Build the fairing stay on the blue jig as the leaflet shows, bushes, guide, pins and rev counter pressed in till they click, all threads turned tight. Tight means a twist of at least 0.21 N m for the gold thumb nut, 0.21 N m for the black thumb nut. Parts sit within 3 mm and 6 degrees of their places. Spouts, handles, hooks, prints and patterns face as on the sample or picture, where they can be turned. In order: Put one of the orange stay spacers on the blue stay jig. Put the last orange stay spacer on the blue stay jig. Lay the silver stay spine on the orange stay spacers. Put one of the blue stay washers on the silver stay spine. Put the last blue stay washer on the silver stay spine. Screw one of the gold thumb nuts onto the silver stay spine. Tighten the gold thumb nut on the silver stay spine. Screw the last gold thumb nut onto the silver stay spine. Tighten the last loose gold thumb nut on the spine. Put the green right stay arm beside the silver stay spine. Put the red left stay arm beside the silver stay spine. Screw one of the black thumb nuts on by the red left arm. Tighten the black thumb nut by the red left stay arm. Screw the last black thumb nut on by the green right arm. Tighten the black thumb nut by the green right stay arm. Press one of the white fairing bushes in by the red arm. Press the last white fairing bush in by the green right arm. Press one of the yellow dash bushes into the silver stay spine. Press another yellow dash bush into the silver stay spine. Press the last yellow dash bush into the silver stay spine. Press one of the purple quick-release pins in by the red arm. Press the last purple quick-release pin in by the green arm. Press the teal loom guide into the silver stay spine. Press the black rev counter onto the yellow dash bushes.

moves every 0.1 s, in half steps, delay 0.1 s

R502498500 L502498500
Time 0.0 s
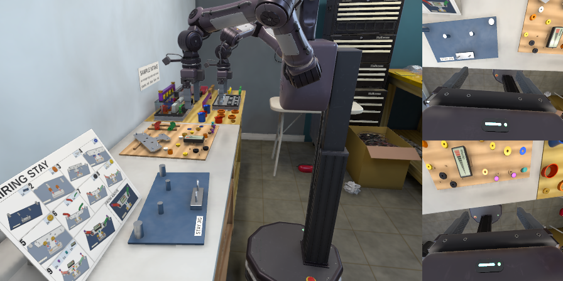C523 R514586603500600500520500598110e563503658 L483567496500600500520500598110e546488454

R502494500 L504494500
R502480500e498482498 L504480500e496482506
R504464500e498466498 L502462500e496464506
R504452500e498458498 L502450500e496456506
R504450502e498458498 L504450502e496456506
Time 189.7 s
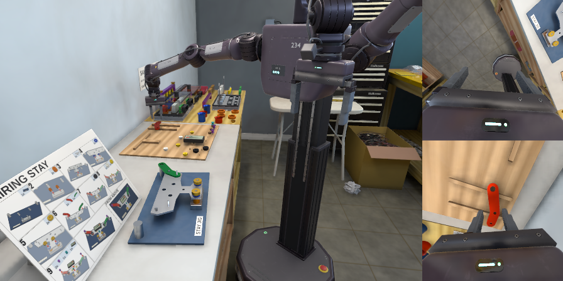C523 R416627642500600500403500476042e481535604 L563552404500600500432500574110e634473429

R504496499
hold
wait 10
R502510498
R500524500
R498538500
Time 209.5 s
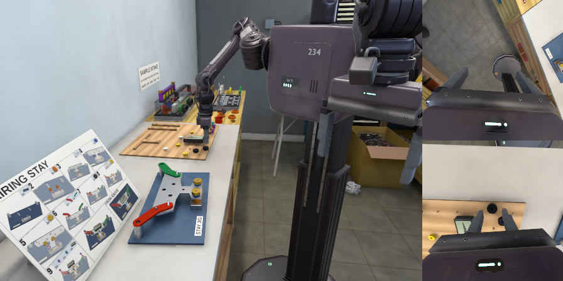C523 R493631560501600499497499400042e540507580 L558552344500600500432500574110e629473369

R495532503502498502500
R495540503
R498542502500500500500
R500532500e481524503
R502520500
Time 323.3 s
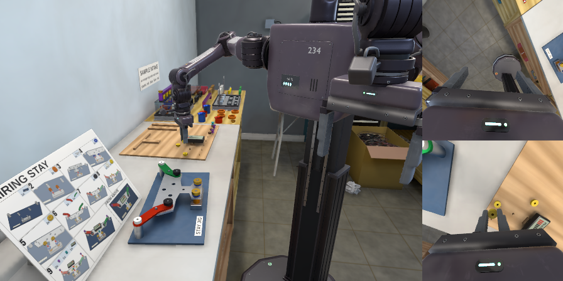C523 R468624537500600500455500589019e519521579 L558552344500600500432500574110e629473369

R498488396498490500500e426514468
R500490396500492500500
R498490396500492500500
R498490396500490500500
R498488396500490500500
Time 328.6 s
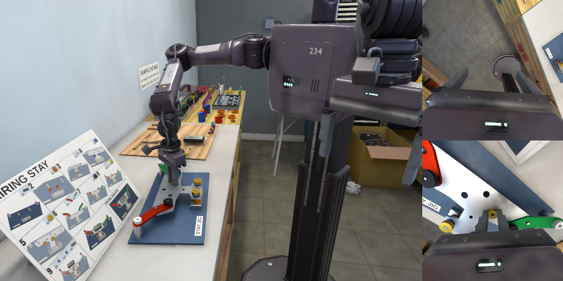C523 R465631462499600500436500577019e469530529 L559552343500600500432500574110e629473369

R504496503
hold
hold
hold
hold
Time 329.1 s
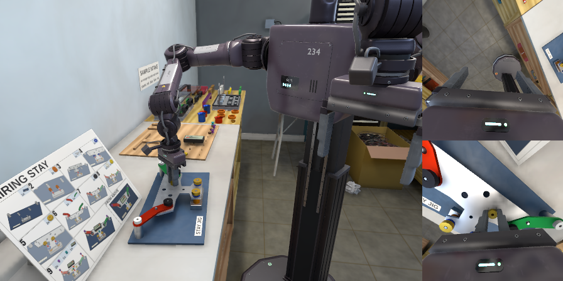C523 R465631462500600499436500577019e469530529 L558552343500600500432500573110e629473369

R502498500500500500500
hold
hold
hold
R502498500500500500500
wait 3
R502498500500500500512
hold
hold
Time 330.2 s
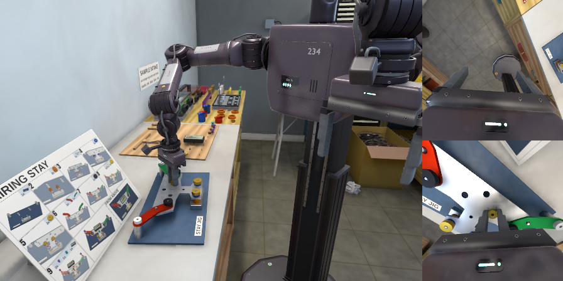C523 R465631462500600499436501577019e469530530 L558552344500600500432500574110e629473369

hold
hold
hold
R502496502
R502482502504500501500
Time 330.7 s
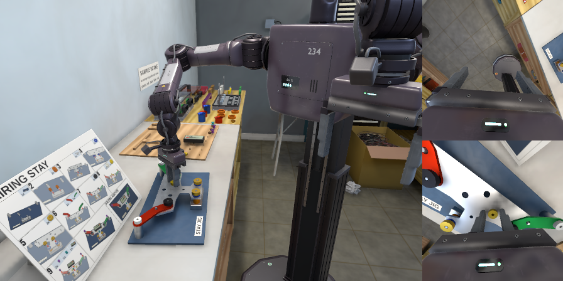C523 R465631462500600499436501577031e469530530 L559552343500600500432500574110e629473369

R503464509
R503450527502500500503
R505450552500498500500
R506472578500494500500
R505496596500492500500
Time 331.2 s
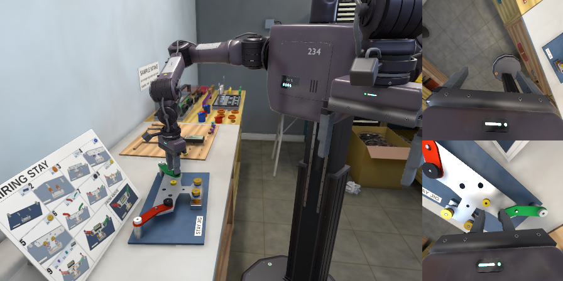C523 R465621470500600500435500576034e472527536 L559552343500600500432500574110e629473369

R506508605500494500500
R504510604500494500500
R504508602500494500500
R506508601502492500500
R506508601502492500500
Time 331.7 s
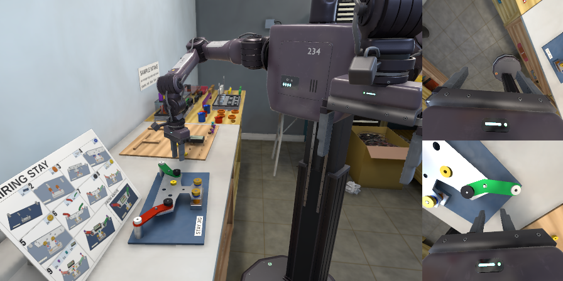C523 R466623498500600500430500572034e488525560 L558552344500600500432500574110e629473369

R506510603500494500500e573492556
R504510602500494500500e572494550
R506512601500494500500e568494539
R505516598500494500500
R505518594500494500500
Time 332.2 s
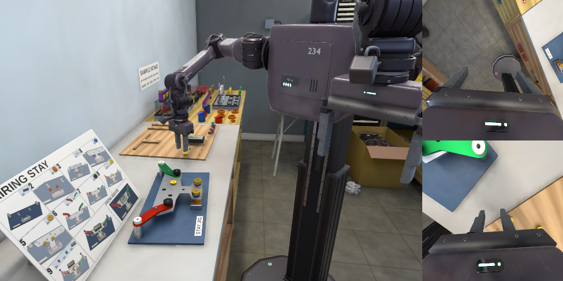C523 R467626526500600500426500567034e508522574 L559552344500600500432500574110e629473369

R504516580500494500500
R503514564502496500500
R502510543502498500500
R504504525500498500500
R504500511
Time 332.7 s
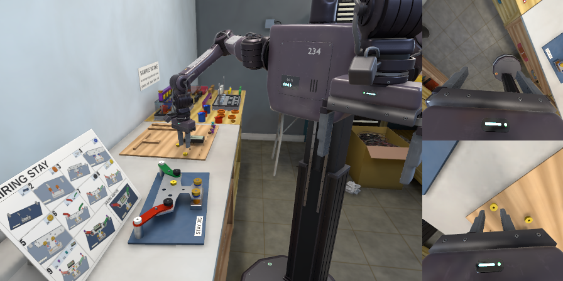C523 R467631544500600500423500564034e518519578 L558552344500600500432500574110e629473369

hold
hold
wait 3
R503498496
hold
hold
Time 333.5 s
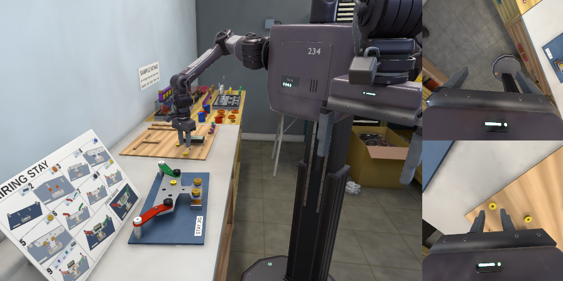C523 R468631544500600500423500564034e518519578 L558552344500600500432500574110e629473369

hold
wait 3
R502516500
R502532502
R500540502e481512494
R500540502500500502500
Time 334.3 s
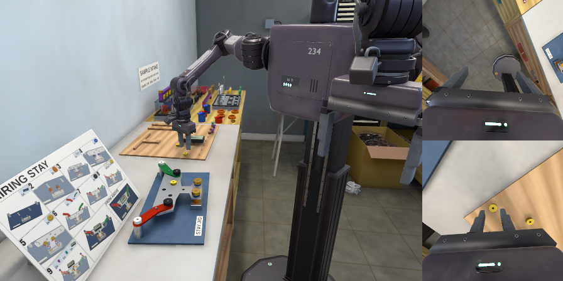C523 R468634544500600500423500564034e516519578 L559552344500600500432500574110e629473369

R500530500
R504518501
R504508501
hold
hold
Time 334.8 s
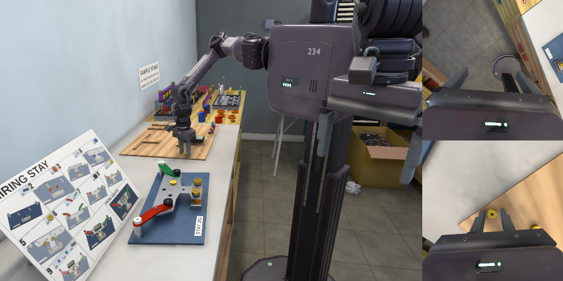C523 R467642545500600500423500564034e512521576 L558552344500600500432500574110e629473369

R502498498500500500466
hold
hold
hold
hold
hold
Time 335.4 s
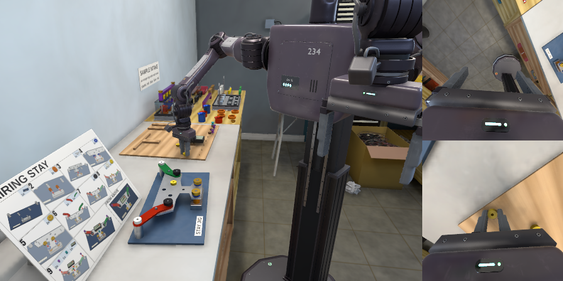C523 R467642544500600500423500564020e512521576 L558552344500600500432500574110e629473369

hold
hold
R502480500
R503462496
R504444476
R503436452
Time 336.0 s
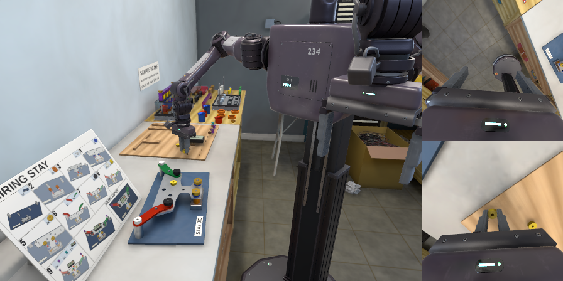C523 R467637543500600500423500564019e514520577 L558552344500600500432500574110e629473369

R500450423
R498470400e449518481
R497480392e434522470
R499482392
R501482392
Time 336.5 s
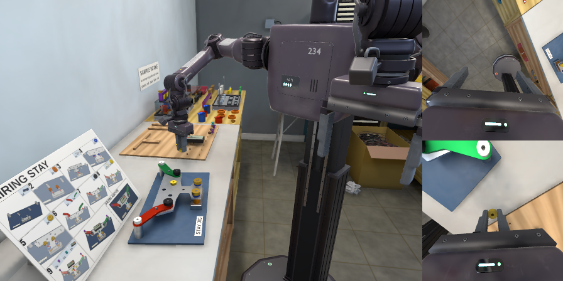C523 R466626519500600500423500564019e507523574 L558552343500600500432500574110e629473369

R501482392
R501482392
R501482391
R499482390
R499482392
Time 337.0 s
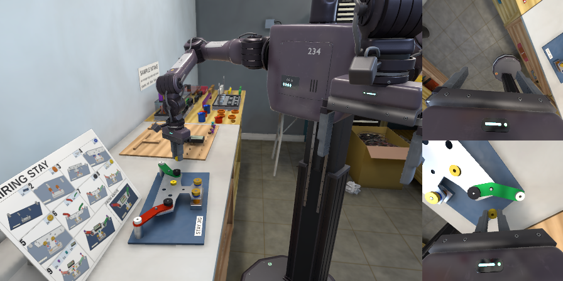C523 R466622489500600500423500564019e485525558 L558552344500600500432500574110e629473369

R499484392
R501490392e445496399
R501500392
R498508396
R502516411
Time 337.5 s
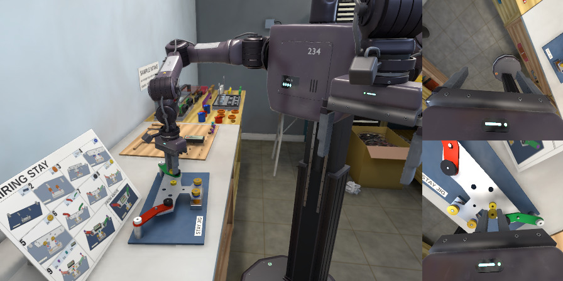C523 R465620459500600501423500564019e470526531 L559552343500600500432500574110e629473369

R501518429
R500514453
R501508474
R502504488
hold
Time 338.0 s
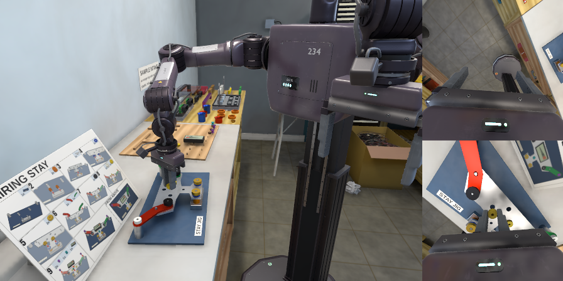C523 R465624444500600500423500564019e466528513 L559552343500600500432500574110e630473369

hold
hold
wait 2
R499498506
hold
hold
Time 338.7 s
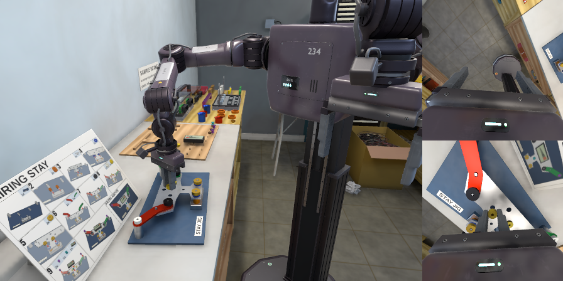C523 R465624444500600500423500564019e466529513 L559552343500600500432500574110e629473369

hold
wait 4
R502506502
R502518500
R502524500
R502522500
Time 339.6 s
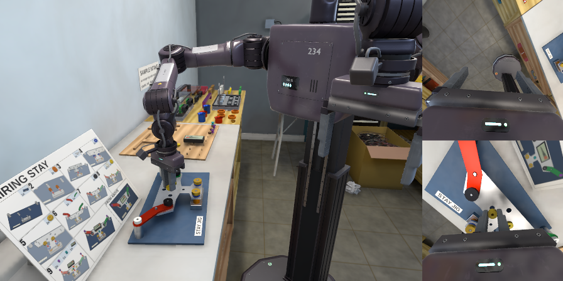C523 R465626444500600500423500564019e466529513 L559552343500600500432500574110e629473369

R502516500
R502512502
R502510502
R502510500
R502506500
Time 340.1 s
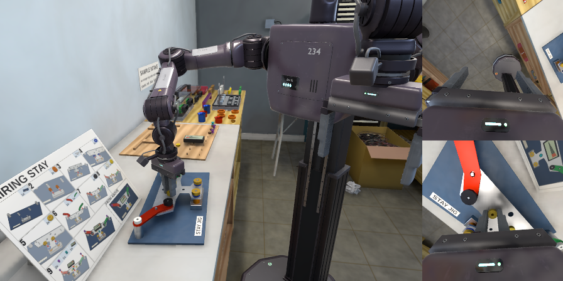C523 R465631444500600500423500564019e466532512 L559552343500600500432500574110e629473369

R502502502
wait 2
R502508502
R502514502
R502520502
R502524502
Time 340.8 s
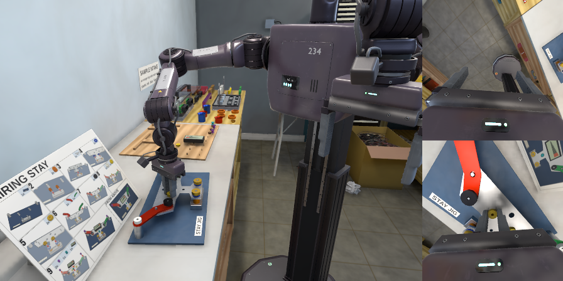C523 R465631444500600500423500564019e466532511 L559552344500600500432500574110e629473369

R502524502
R502526502
hold
hold
R502516502
R502506502
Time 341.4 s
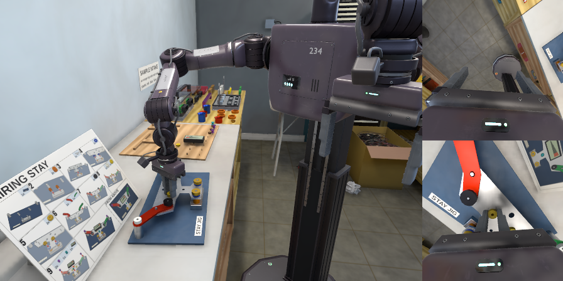C523 R465632444499600500423499564019e466532511 L559552344500600500432500574110e629473369

R502502502
R502498502
R502496502
hold
hold
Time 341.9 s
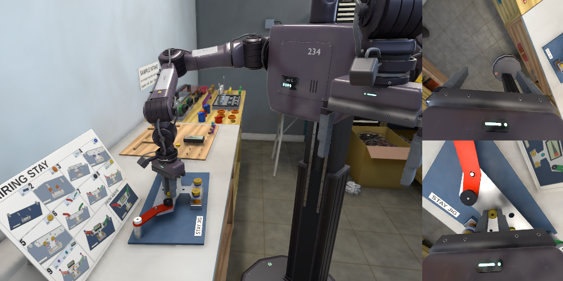C523 R465632444500600500423500564019e466532512 L558552343500600500432500573110e629473369

hold
R502496500500498500512
hold
R502496502500500500500
hold
hold
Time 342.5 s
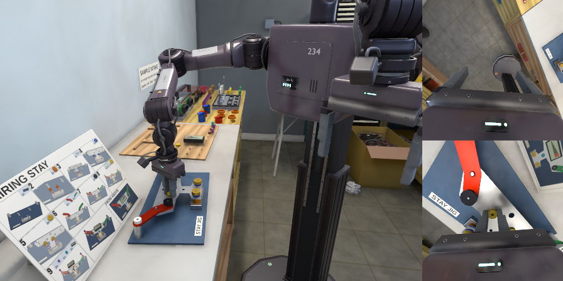C523 R465632444500600500423500563019e466532512 L559552343500600500432500574110e630473369

hold
R502490500
R502474500
R501458516500500500503
R498448544
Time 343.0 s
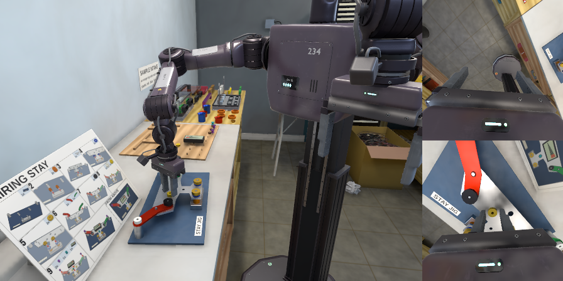C523 R465629444500600500423500564031e466531512 L559552343500600500432500574110e629473369

R497458575
R494482599
R492500610
R492506612
R494508611
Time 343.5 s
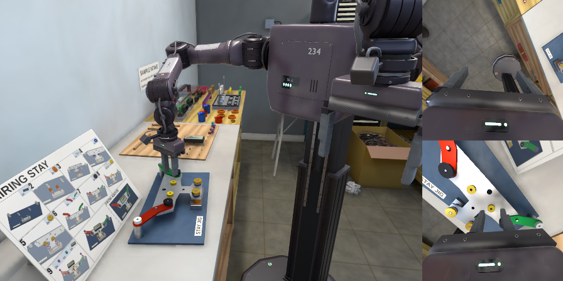C523 R463621465500600500423500564034e471527534 L559552344500600500432500574110e630473369

R494506611
R494506611
R494506611
R494504611
R494504611e566492561
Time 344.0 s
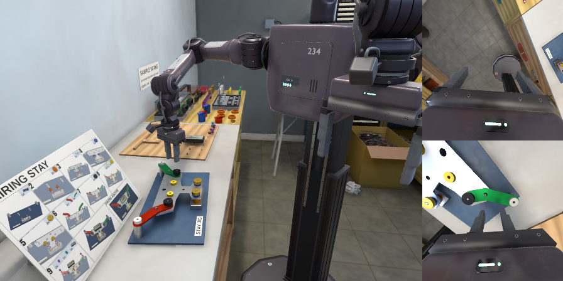C523 R461623496500600500423500563034e486525559 L559552344500600500432500574110e629473369

R492506610e568496553 Le494504499
R493506608500500500500e563494546
R493504606e560490537
R494504611e554490528
R494504611e549492523
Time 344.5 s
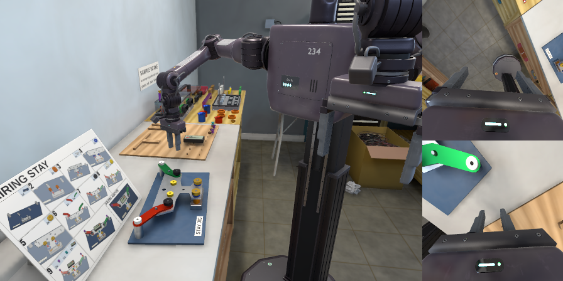C523 R459625526500600500423500563034e505523573 L558552344500600500432500574110e629473369

R494506611
R493510608
R493514606
R494516599
R497518583
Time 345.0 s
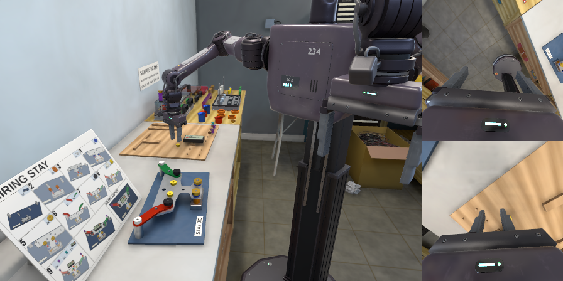C523 R456628556500600500423500563034e516520577 L558552344500600500432500574110e629473369

R499514563e500508500
R499508540e498508500
R500502520
R503500507
hold
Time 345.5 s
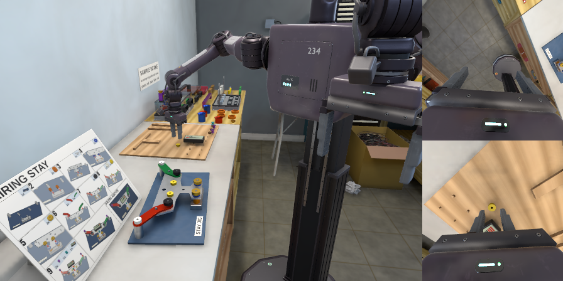C523 R455631572500600500423500563034e516520578 L558552344500600500432500574110e629473369

hold
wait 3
R504498499
R505498497
hold
hold
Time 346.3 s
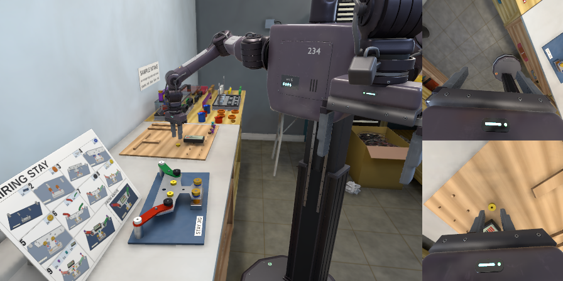C523 R455631571500600500423500563034e517520578 L558552344500600500432500574110e629473369

R502498500
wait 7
R504514501
R506530501
R506536499
R504536499
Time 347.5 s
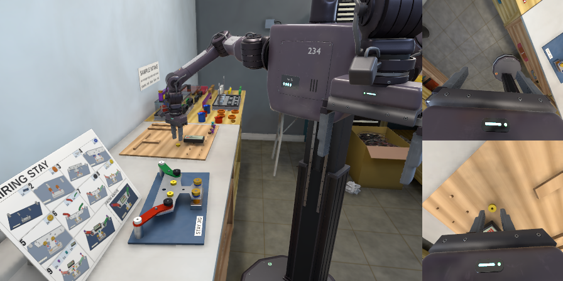C523 R456635572500600500423500563034e515520577 L558552344500600500432500574110e629473369

R502528500
R502518500
hold
R504500501
R504498501500500500466
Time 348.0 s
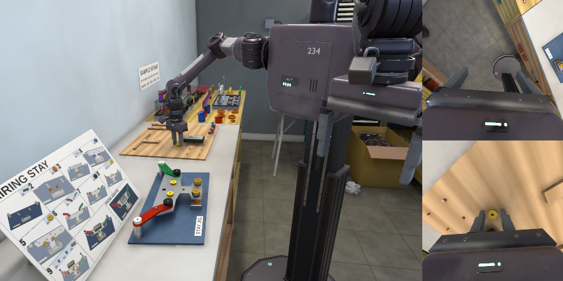C523 R456642571500600500423500563034e511522576 L558552344500600500432500574110e629473369

hold
hold
hold
hold
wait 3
R502482500
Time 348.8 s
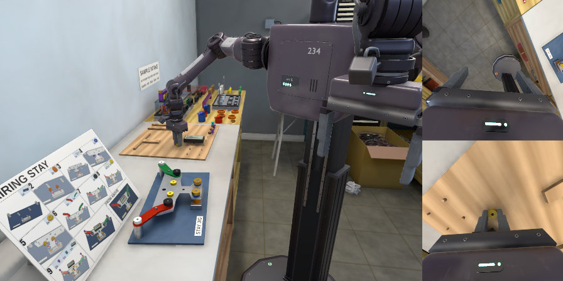C523 R456642571500600500423500563020e511522576 L558552344500600500432500574110e629473369

R503464496
R504448478
R504440454e523492508
R505452428e511502504
R503472405
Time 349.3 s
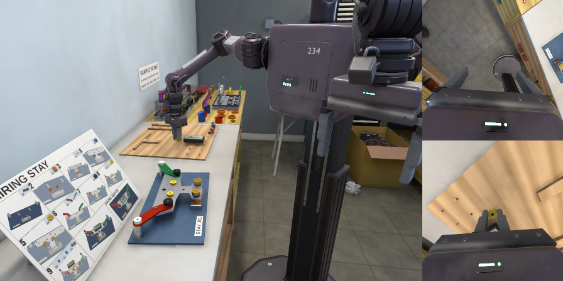C523 R456632567500600500423500563020e516520578 L558552344500600500432500574110e629473369

R503484395
R503488395
R504488397500502500500
R507486396
R507486396
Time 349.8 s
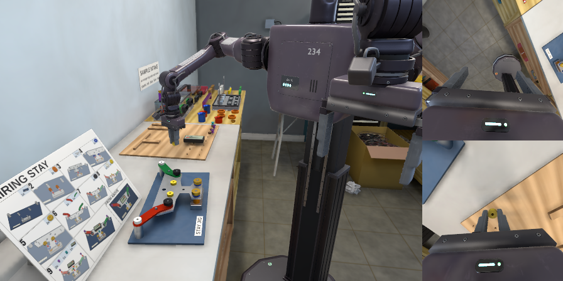C523 R456627539500600500423500564020e510521575 L558552344500600500432500574110e629473369

R504486397
R505486395
R505486395
R505486395
R504486397
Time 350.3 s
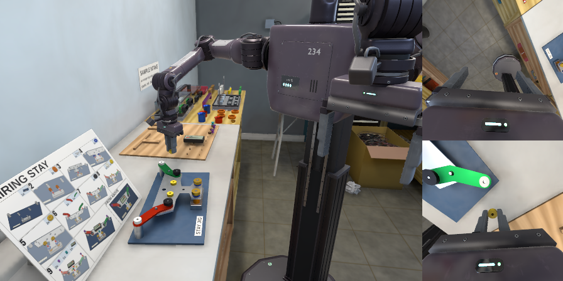C523 R457623510500600500423500564020e494524566 L558552344500600500432500574110e629473369

R504484397
R506486397e436502427
R504490397e440502418
R502494397e445502413
R504500397498502500500e452504408
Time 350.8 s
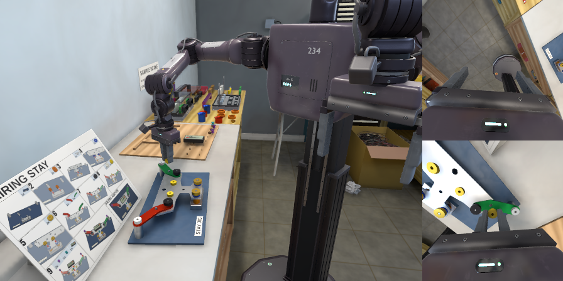C523 R457620482500600500423500564020e477525547 L558552344500600500432500574110e629473369

R506506401
R505512416
R504512434
R504510456
R503506474
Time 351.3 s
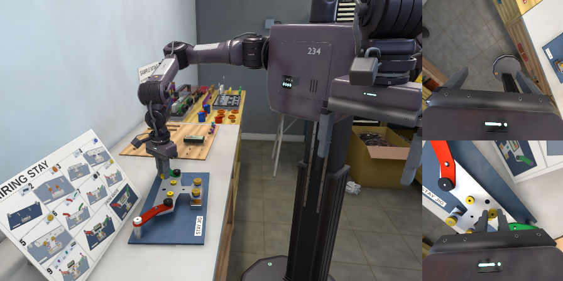C523 R458622457501600500424500565020e468527525 L558552343500600500432500574110e629473369

R502502490
hold
hold
hold
hold
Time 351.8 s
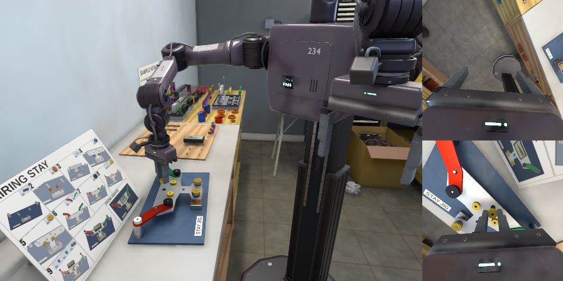C523 R458623453500600500424501565020e467528522 L559552343500600500432500574110e630473369

hold
R502498502
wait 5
R502506502
R502518502
R502526502
R502524502
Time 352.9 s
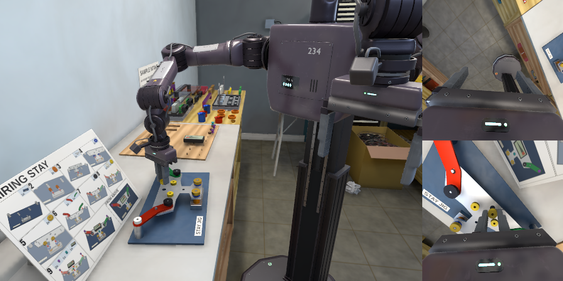C523 R458625454500600500424500565020e467529522 L559552343500600500432500574110e629473369

R502518502
R502514500
R502510500
R502508502
R502506502
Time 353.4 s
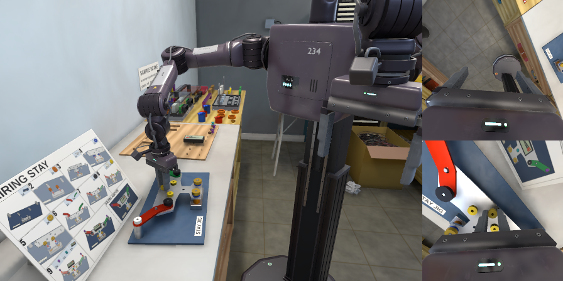C523 R458631454500600500424501565020e467531521 L559552343500600500432500574110e629473369

hold
hold
hold
R504510503
R504516503
R504518503502500498500
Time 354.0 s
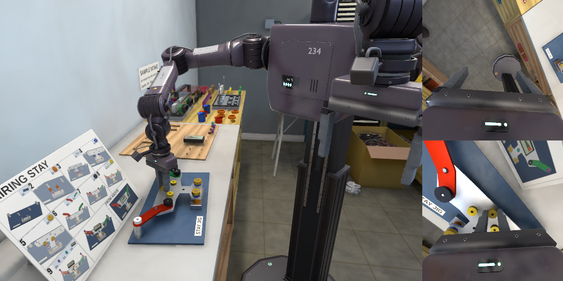C523 R458631453500600500424500565020e467531520 L559552343500600500432500574110e629473369

R504522503
R504524503
R504526503
hold
hold
R503516505
